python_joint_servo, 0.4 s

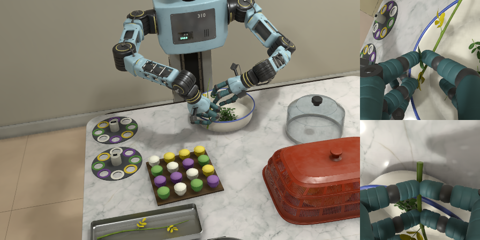R joints 85 22 -90 66 108 -74 155, 553 -29 815, -9 40 -91, -42 -85 -33, 0, tips 19 -6 109, 19 6 108, -19 6 109, -19 -6 109. L joints 60 26 -51 76 110 -87 -29, 492 12 880, -30 -76 -57, -45 64 -62, 0, tips 20 8 132, 19 -7 130, -19 -10 131, -19 33 131. Torso joints 568. Base. Camera 1916 -266 1786, -82 7 -57, 15 98 -9
right.servo_j([1.492, 0.379, -1.570, 1.157, 1.884, -1.295, 2.703])
right.gripper.move(0.000)
right.move_thumb(0.019, -0.006, 0.109)
right.move_index(0.019, 0.006, 0.108)
right.move_middle(-0.019, 0.006, 0.109)
right.move_ring(-0.019, -0.006, 0.109)
left.servo_j([1.051, 0.454, -0.892, 1.319, 1.919, -1.518, -0.513])
left.gripper.move(0.000)
left.move_thumb(0.020, 0.008, 0.132)
left.move_index(0.019, -0.007, 0.130)
left.move_middle(-0.019, -0.010, 0.131)
left.move_ring(-0.019, 0.033, 0.131)
torso.move(0.568)
base.move(0.000, 0.000, 0.000)

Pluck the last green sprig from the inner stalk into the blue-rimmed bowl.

right.servo_j([1.490, 0.378, -1.571, 1.158, 1.883, -1.293, 2.703])
right.move_thumb(0.019, 0.000, 0.104)
right.move_index(0.019, -0.005, 0.099)
right.move_middle(-0.019, -0.004, 0.101)
right.move_ring(-0.019, 0.003, 0.102)
left.servo_j([1.032, 0.557, -0.875, 1.381, 1.839, -1.549, -0.932])
left.move_thumb(0.019, 0.004, 0.130)
left.move_index(0.019, 0.001, 0.127)
left.move_middle(-0.019, -0.009, 0.131)
